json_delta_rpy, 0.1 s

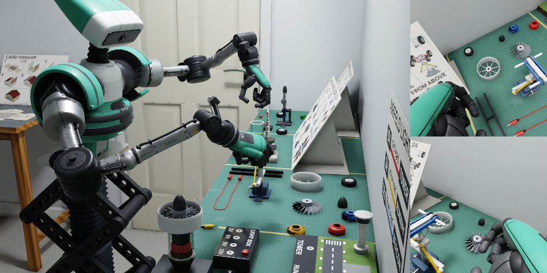R 561 -128 152, -1 50 -87, 97 22 12, 11, tips 17 28 107, 17 66 108, 6 44 74, -10 40 66, -21 39 60. L 500 176 238, -35 -25 -90, -93 1 35, 10, tips 18 -29 106, 18 -65 108, 6 -44 74, -10 -40 66, -22 -39 59. Base. Camera 761 -1389 617, -25 92 -29, 97 25 -2

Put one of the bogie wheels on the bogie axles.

{"left": {"position": {"x": -3.0, "y": 5.1, "z": 3.7}, "rotation": {"roll": 1.7, "pitch": -2.9, "yaw": -2.2}}}
